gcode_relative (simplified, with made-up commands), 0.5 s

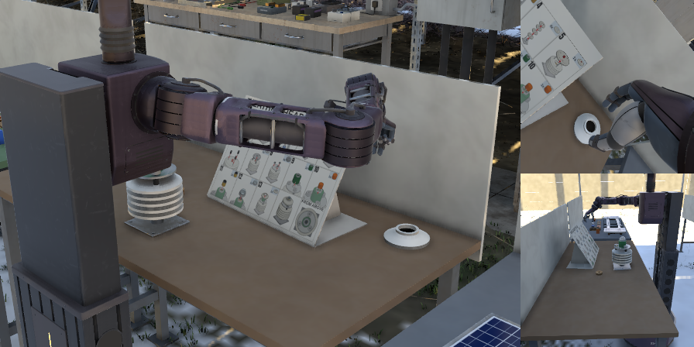R 526 -272 238, 3 1 -100, 97 25 3, 48, tips 12 9 105, 20 69 105, 5 70 105, -9 34 56, -18 33 50. Base. Camera -738 -1168 791, 66 66 -36, 70 -71 -1

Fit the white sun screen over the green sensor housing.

G91 G1 X-0.3 Y0.9 Z0.4 A0.0 B0.0 C0.0 S47.9
M100 (base) 8.1 -17.7 -0.1
